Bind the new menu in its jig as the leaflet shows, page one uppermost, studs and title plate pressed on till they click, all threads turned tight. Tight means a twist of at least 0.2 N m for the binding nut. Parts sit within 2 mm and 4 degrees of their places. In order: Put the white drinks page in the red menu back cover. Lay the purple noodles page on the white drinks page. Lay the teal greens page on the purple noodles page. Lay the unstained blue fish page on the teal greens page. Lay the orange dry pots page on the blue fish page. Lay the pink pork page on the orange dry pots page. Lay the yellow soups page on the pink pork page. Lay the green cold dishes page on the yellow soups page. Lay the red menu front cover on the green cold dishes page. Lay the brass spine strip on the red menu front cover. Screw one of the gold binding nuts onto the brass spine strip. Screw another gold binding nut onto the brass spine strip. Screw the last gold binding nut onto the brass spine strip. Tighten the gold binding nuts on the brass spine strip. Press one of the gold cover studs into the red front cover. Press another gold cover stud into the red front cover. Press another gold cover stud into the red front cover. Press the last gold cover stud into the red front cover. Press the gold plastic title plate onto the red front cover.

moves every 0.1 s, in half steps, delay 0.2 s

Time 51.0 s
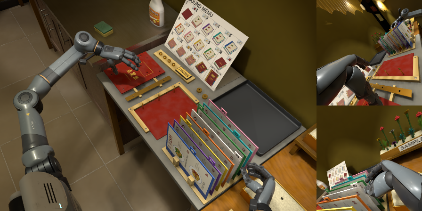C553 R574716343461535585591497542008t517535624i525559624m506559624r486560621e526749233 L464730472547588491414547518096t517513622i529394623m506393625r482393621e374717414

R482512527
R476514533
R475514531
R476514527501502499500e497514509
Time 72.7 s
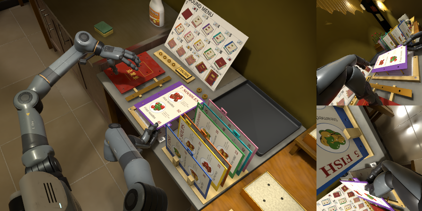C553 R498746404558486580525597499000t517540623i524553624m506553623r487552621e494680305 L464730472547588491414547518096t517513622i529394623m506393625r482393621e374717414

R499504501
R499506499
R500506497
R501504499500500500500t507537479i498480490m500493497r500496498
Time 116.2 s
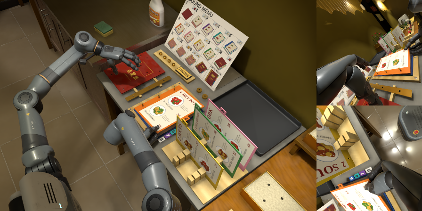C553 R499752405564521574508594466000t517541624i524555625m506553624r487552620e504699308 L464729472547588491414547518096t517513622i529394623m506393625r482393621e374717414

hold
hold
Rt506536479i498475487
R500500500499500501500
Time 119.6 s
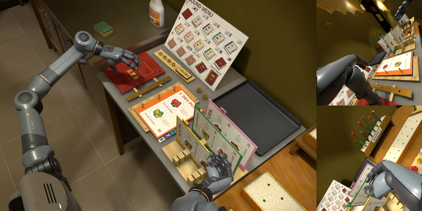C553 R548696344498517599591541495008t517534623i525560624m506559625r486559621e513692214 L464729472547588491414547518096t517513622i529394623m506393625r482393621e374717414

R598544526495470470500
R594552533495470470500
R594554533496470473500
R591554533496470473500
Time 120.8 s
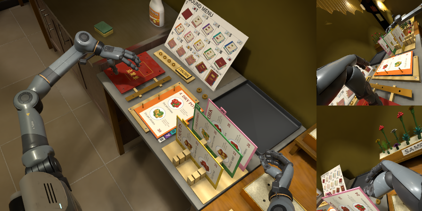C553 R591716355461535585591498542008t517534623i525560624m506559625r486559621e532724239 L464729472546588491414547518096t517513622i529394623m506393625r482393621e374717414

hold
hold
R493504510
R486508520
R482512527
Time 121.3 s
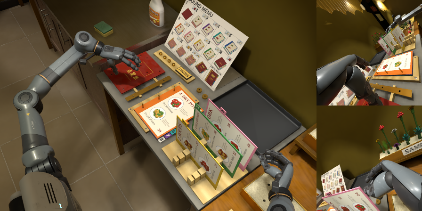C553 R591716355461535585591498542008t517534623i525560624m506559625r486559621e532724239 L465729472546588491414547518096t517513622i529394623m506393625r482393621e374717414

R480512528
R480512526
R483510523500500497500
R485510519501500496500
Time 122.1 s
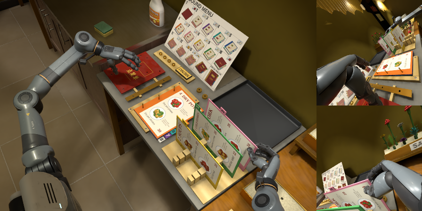C553 R584720364462535585591496542008t517534623i525560624m506559625r486559621e533726241 L464729472546588491414547518096t517513622i529394623m506393625r482393621e374717414

hold
hold
R500500500e500508503
Re501520507
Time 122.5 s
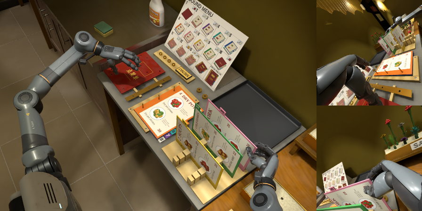C553 R583720365462535586591496542008t517534623i525560624m506559625r486559621e533726241 L464729472547588491414547518096t517513622i529394623m506393625r482393621e374717414

R499502501e499528507
Rt500504500i500497500m500495500r500496500e499530510
Ri500496500r500495500
Rt500504500m500494499r500495500
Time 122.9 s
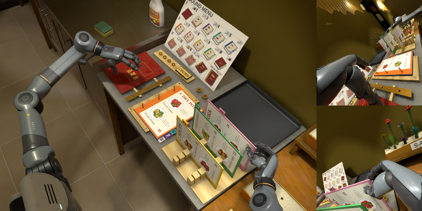C553 R583721365462535586591496542008t517534623i525560624m506559625r486559621e533729243 L464730472546588491414547517096t517513622i529394623m506393625r482393621e375717414

Rt500504500i500496500r500495500
R500500500t500499500i500496500m500499500r500499500
Ri500496500
R500494500t502514495i500495498m500496498r500497499
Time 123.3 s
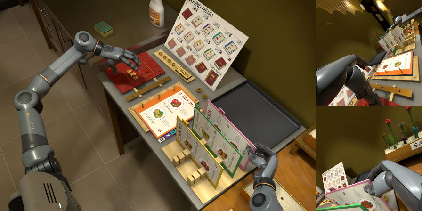C553 R583721365462535586591496542001t516537624i524555624m506554625r487554621e533731243 L464729472547588491414547518096t517513622i529394623m506393625r482393621e374717414

R500478500t504529488i499489494m500492496r500495498
R499454499t506540478i499482489m500488493r501494497
R499426499t506538479i498481490r501493497
R499406499m500488493
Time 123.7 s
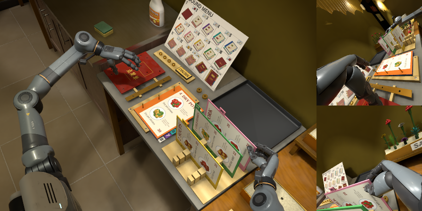C553 R583719365462535586591496542000t516539623i524553624m506553625r487554621e533731244 L465730472546588491414547518096t517513622i529394623m506393625r482393621e374717414

R499394499r500494497
R499392499i498480490
R499390499i498479489r500497499
R499390499
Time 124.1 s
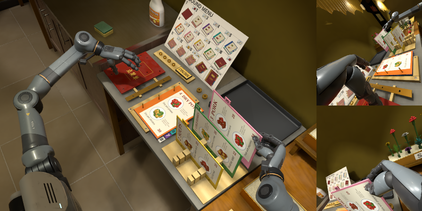C553 R583700365462535585591495542000t516540623i524554624m506553624r487552620e533721247 L465729472546588491414547518096t517513622i529394623m506393625r482393621e374717414

R499390499503502500500
R493394501503502503500
R479402507503504508500
R458424520504510516500
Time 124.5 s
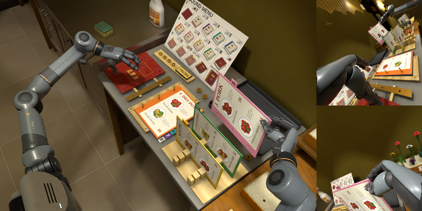C553 R584677365462535586591496542000t516540623i524554624m506553624r487552620e532708255 L465729472546588491414547518096t517513622i529394623m506393625r482393621e374717414

R430466532506516528500
R411502539510520538500
R404520543513520541500
R404522543513520541500
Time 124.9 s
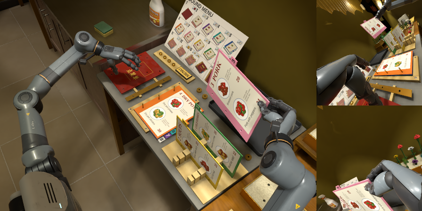C553 R577661369464530588593503537000t516540623i524554624m506553624r487552620e529698257 L465730472546588491414547518096t517513622i529394623m506393625r482393621e374717414

R401522543512522539500
R400520545513522541500
R400520545514522539500
R400520545514524539500
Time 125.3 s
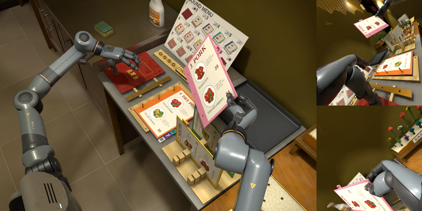C553 R554665379474511596593531522000t516540623i524554624m506553624r487552620e527692251 L465730472546588491414547518096t517513622i529394623m506393625r482393621e374717414

R400520545514524539500
R399518546516526538500e461444548
R400520545514526537500e454446561
R406530542514526537500e458460568
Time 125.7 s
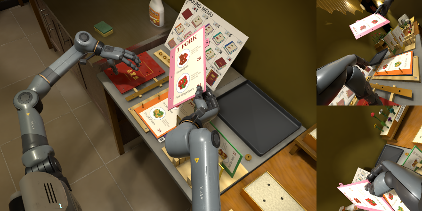C553 R533669389490495599583554511000t516540623i524554624m506553624r487552620e521682256 L465729472546588491414547518096t517513622i529394623m506393625r482393621e374717414

R420554536514528537500
R439576530513526532500
R461592520512524528500t508537479i498479489m500489495
R470602513510522527500
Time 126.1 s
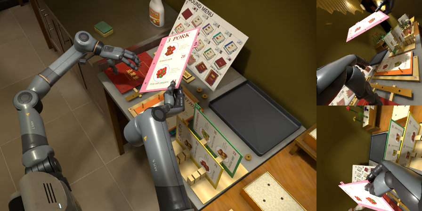C553 R515674398509485598570571504000t516540623i524554624m506553624r487551620e513673269 L464729472547588491414547518096t517513622i529394623m506393625r482393621e374717414

R476606510510522524500
R475606512510522524500
R475602512509522525500e485524558
R475604512507522524500
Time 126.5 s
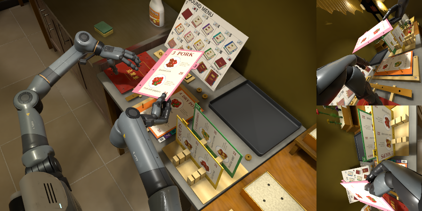C553 R507698402533481593552585499000t517540623i524554624m506553624r487551620e510676282 L465729472546588491414547518096t517513622i529394623m506393625r482393621e374717414

R475604512507522524500
R477600512509520523500
R482594510506516520500
R486580506503512514500
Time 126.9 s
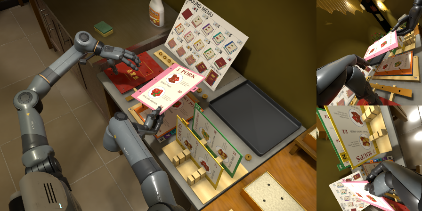C553 R501720404551484585536593497000t517540623i524553624m506553624r487551620e507683295 L464729472546588491414547518096t517513622i529394623m506393625r482393621e374717414

R493558501501506507500
R497534500
R499514499
hold
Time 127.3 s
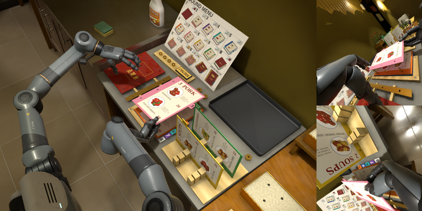C553 R499738405560487579525597496000t517540623i524553624m506553624r487551620e505691303 L464730472546588491414547518096t517513622i529394623m506393625r482393621e374717414

hold
R500500500
R500500500503500500500
hold
hold
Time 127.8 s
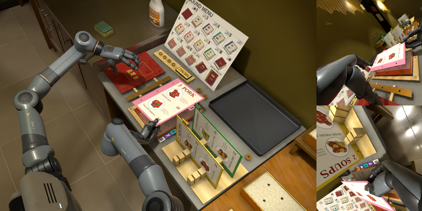C553 R498740405560488579525597496000t517540623i524553624m506553624r487551620e505692303 L464730472547588491414547518096t517513622i529394623m506393625r482393621e374717414

R501510499503502497500
R503524500504502496500
R503530500501502496500
R503526500501502496500
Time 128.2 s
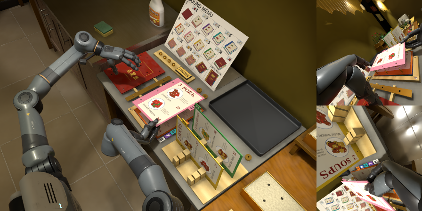C553 R498740405560487579525597497000t517540623i524553624m506553624r487551620e505692304 L464729472547588491414547518096t517513622i529394623m506393625r482393621e374717414

R501516499
R500510497
R501506499
R500506503
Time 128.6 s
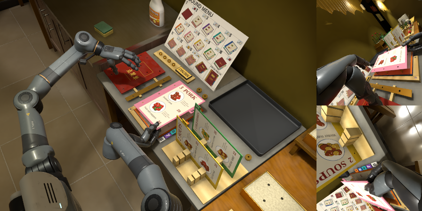C553 R499746406561484578528596498000t517540623i524553624m506553624r487551620e504695306 L464730472546588491414547518096t517513622i529394623m506393625r482393621e374717414

R499506501
R496506499
R499504499
R501504499
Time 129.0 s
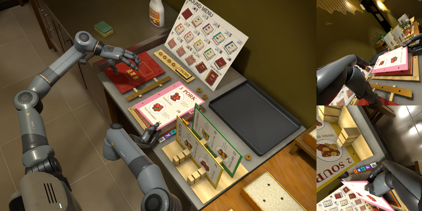C553 R499747406561484578528596498000t517540623i524553624m506553624r487551620e504696306 L464729472546588491414547518096t517513622i529394623m506393625r482393621e374717414

R501504499497500503500
R500502500493502504500e497496500
R501502501489502506500
R500500503487502504500
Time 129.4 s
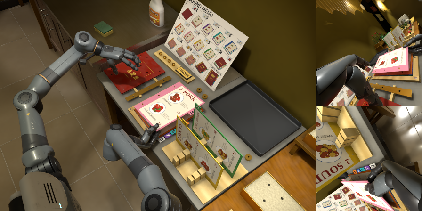C553 R499749405561485578527596497000t517540623i524553624m506552624r487551620e504696307 L464729472547588491414547518096t517513622i529394623m506393625r482393621e374717414

R500500500486502506500
R500502500486504509500
R500502500485504510500
R499502501482504510500
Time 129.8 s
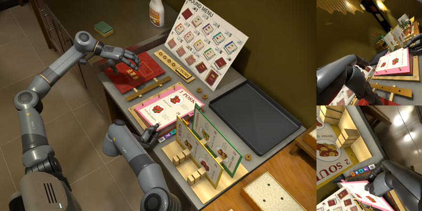C553 R499749406562494578524596489000t517540623i524553624m506552624r487551620e504696307 L464730472546588491414547518096t517513622i529394623m506393625r482393621e374717414

R499504501480506511500
R500504500480506514500
R501502501480506514500t506537479i498478488m500490495r500498499
R501504501480504511500
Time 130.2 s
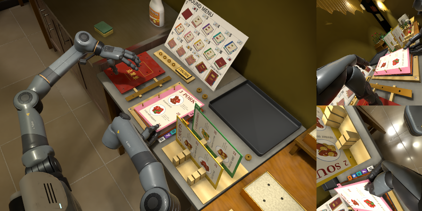C553 R499751406564509576516596475000t517540623i524554624m506552624r487551620e503698308 L464729472547588491414547518096t517513622i529394623m506393625r482393621e374717414

R499502501485504510500
R500502500490504507500
R500502500494502503500
hold
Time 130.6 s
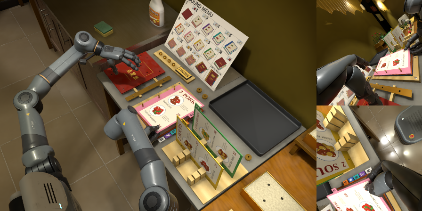C553 R499752406566527570505592460000t517541623i524555624m506553624r487552620e502700310 L464729472546588491414547518096t517513622i529394623m506393625r482393621e374717414

hold
Rt506535480i498475487
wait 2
R500500500499500501500t503519492i499487494m500494497r500499500
Rt500499500i500499500m500499500r500499500
Ri500501500m500501500r500501500
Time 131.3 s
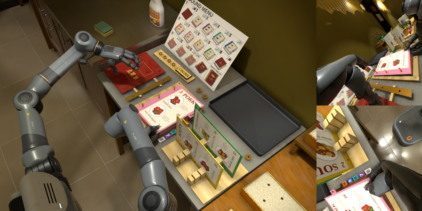C553 R499752406566530569503591458000t517541623i524555625m506553625r487552620e501700311 L464729472547588491414547518096t517513622i529394623m506393625r482393621e374717414

R500500497t500499500i500501500m500501500r500502500
R491498483t500499500i500502500m500502500r500503500
R483498463t500498500i500502500m500503500r500503500
R474492446t500497499i500503499m500504499r500503500
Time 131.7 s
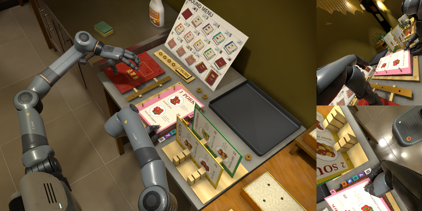C553 R499752405566531569503590457001t517538623i524558625m506554625r487554621e502700310 L464730472547588491414547518096t517513622i529394623m506393625r482393621e374717414

R475482437500500497500m500502500
R498462431496490487500t500499500m500502500r500502500
R526446430494476477500t500499501i500499500r500502500
R550438434493466468500t500499501r500502500
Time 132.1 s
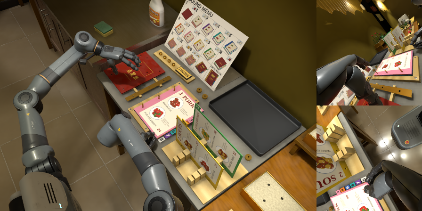C553 R494750393565529570505590457007t517536622i525561624m506558625r487557621e505696306 L464729472547588491414547518096t517513622i529394623m506393625r482393621e374717414

R564438437491462463500
R570436440491460460500r500501500
R572436444491460460500
R572436444491460460500e520470371
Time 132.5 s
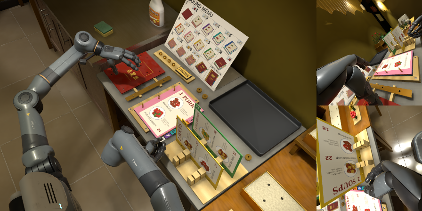C553 R505736380550519584538583459008t517535623i525560624m506559625r486559621e514686287 L464729472547588491414547518096t517513622i529394623m506393625r482393621e374717414

R570436443491460460500
R569436441493460459500
R570438443493460459500
R572436444491460460500
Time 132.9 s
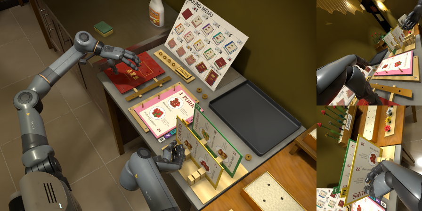C553 R519722368527513595572564471008t517535623i525560624m506559625r486559621e520680259 L464729472547588491414547518096t517513622i529394623m506393625r482393621e374717414

R570436446491460460500
R567438446491460460500
R566438447491460463500
R558446456493466468500e470524434
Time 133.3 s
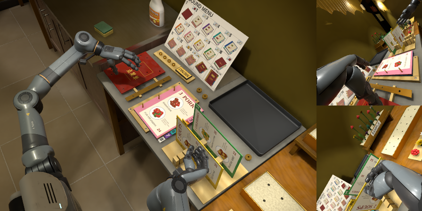C553 R533709357501515599592538493008t517535623i525560624m506559625r486559621e517685228 L464729472547588491414547518096t517513622i529394623m506393625r482393621e374717414

R546454464496472473500e478518459
R541458470496474476500
R542462471496474476500
R545466468497476475500
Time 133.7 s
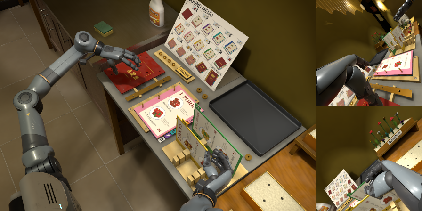C553 R544698348482522596598516515008t517535623i525560624m506559625r486560621e511690213 L464729472547588491414547518096t517513622i529394623m506393625r482393621e374717414

R544472467496476476500e514546489
R539476469496474476500e518546496
R535514473497478480500e517550494
R530562479500484486500e508548489
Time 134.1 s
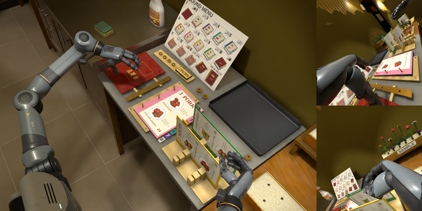C553 R553691340469530590595500532008t517535623i525560624m506559625r486559621e512698209 L464729472547588491414547518096t517513622i529394623m506393625r482393621e374717414

R521594484499490493500e503544486
R513600493e501544484
R506584497e504544490
R501562499e503538491
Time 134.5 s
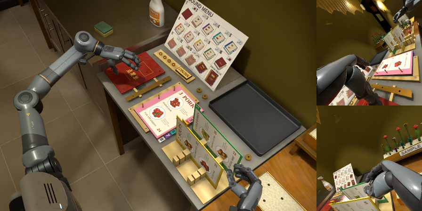C553 R559705336463535586591493542008t517535623i525560624m506559625r486560621e514707207 L465729472546588491414547518096t517513622i529394623m506393625r482393621e374717414

R500534500
hold
hold
hold
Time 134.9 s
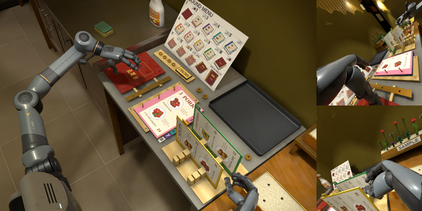C553 R559716335463534586591492542008t517535623i525560624m506559625r486560621e514715206 L465729472546588491414547518096t517513622i529394623m506393625r482393621e374717414

hold
R493504510
R486508523e511510511
R482510530
R483512531
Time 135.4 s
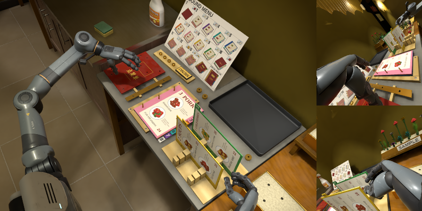C553 R558716336463534586591493542008t517535623i525560624m506559625r486560621e515715206 L465729472546588491414547518096t517513622i529394623m506393625r482393621e374717414

R483510528
R485510527499500501500
R490508524497500503500
R493508521497500503500
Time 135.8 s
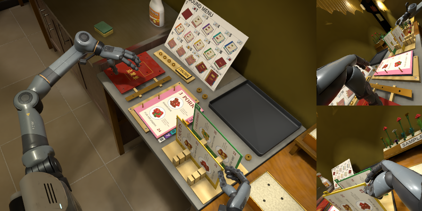C553 R555718342463534586590493542008t517535623i525560624m506559625r486560621e518716209 L465729472546588491414547517096t517513622i529394623m506393625r482393621e374717414

R496506513497500503500
hold
hold
hold
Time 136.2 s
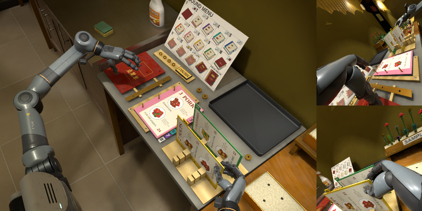C553 R553720347462535586591495542008t517535623i525560624m506559625r486560621e520714213 L464730472546588491414547518096t517513622i529394623m506393625r482393621e374717414

Rt500502500i500499500m500497500r500497500
Rt500504500i500496500m500495500r500495500
Rt500504500m500495500
Rt500504500i500496500m500495500r500495500
Rt500499500i500496500m500499500r500499500
